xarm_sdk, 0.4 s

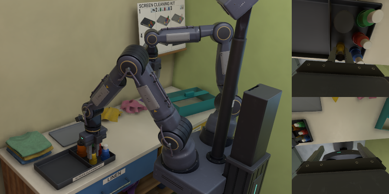R 376 28 292, 0 0 -100, 0 -100 0, 110. L 360 371 47, 0 0 -100, 1 -100 0, 25. Base. Camera -549 1070 854, 61 -68 -41, -72 -69 7
right.set_servo_cartesian([376.4, 27.8, 292.0, 179.9, 0.1, 0.0])
right.set_gripper_position(850)
left.set_servo_cartesian([360.0, 370.9, 47.3, -179.8, 0.1, 0.5])
left.set_gripper_position(191)
base.move(0.0, 0.0, 0.0)

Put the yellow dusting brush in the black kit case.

right.set_servo_cartesian([376.4, 27.7, 292.0, 180.0, 0.0, 0.0])
left.set_servo_cartesian([360.3, 370.9, 41.9, -179.7, 0.1, 0.5])
left.set_gripper_position(148)
base.move(-0.1, 0.0, 0.0)
